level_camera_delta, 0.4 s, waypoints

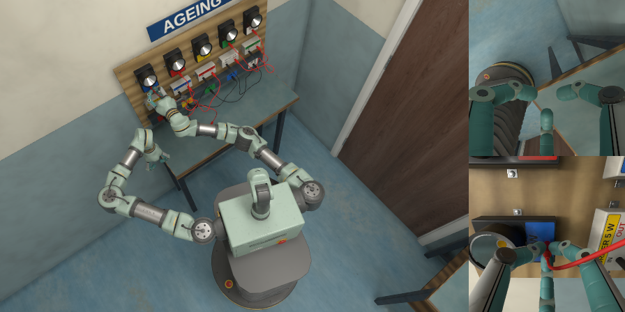R -401 1159 921, -59 0 81, -40 87 -29, 5, tips 0 -10 146, 9 6 146, -10 6 145. L -420 1396 678, 0 100 1, -59 -1 80, 29, tips 0 22 132, 19 -11 133, -20 -12 132. Base. Camera 2298, -3 89 45, 100 3 0

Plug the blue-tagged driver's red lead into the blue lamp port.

R501502499500500500510t500520488i474483479m524486483 L497503503500500500499t500499500i500500500m500500500 B501500500
